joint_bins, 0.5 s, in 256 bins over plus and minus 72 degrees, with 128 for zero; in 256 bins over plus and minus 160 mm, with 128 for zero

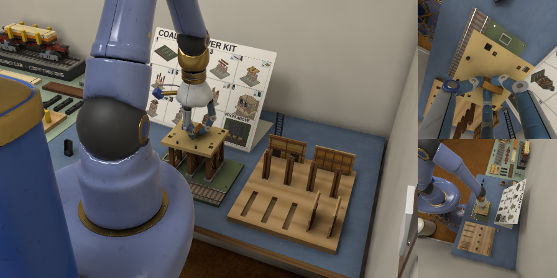R joints -11 29 -5 123 5 27 2, 442 41 122, 2 -1 -100, 100 0 2, 15, tips 0 -16 146, 13 8 147, -14 8 147. Torso joints 573. Base. Camera -407 -372 733, 76 33 -56, 41 -91 1

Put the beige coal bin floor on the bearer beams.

128 128 128 128 128 128 128 41 128 119 130 142 134 133 114 134 134 128 128 128 128
